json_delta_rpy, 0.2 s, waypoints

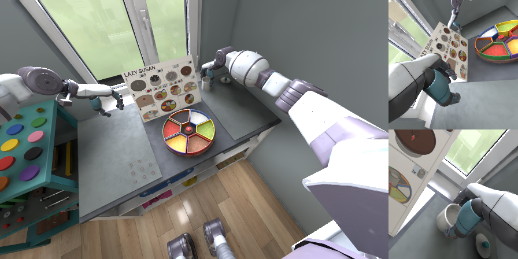R 938 -417 72, 0 0 -100, 98 19 0, 70, tips 22 13 153, 30 104 155, 5 104 154. L 749 184 196, 0 0 -100, -53 85 0, 42, tips 22 -27 153, 34 -89 155, 9 -90 155. Base. Head -22 56. Camera 203 -26 672, 51 -20 -83, -37 -93 0

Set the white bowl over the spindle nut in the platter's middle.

{"right": {"position": {"x": -50.2, "y": 9.0, "z": 50.0}, "rotation": {"roll": -0.3, "pitch": -0.2, "yaw": 0.6}, "grip": 0.47, "thumb": {"thumb_x": 0.8, "thumb_y": 18.1, "thumb_z": -1.4}, "index": {"index_x": -0.5, "index_y": -10.5, "index_z": -0.8}, "middle": {"middle_x": 0.3, "middle_y": -7.4, "middle_z": -1.0}}, "left": {"position": {"x": -0.4, "y": 0.4, "z": 0.6}, "grip": 0.36, "thumb": {"thumb_x": 0.1, "thumb_y": -0.1, "thumb_z": 0.0}, "index": {"index_x": 0.0, "index_y": -0.1, "index_z": 0.0}, "middle": {"middle_x": 0.0, "middle_y": 0.1, "middle_z": 0.0}}, "base": {"forward": 0.0, "left": 0.2, "turn_left": 0.0}, "head": {"pan": 0.2, "tilt": 0.0}}
